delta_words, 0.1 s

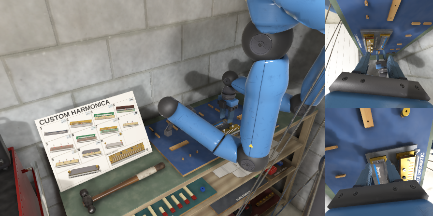R 297 698 1046, 0 100 0, 53 0 -85, 43. L 112 588 859, 50 68 53, -51 -26 82, 50. Base. Camera 757, -2 51 86, 100 5 0

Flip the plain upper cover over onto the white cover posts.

R left 1 down 13 away 1 tipaway 0 L right 0 B500500500
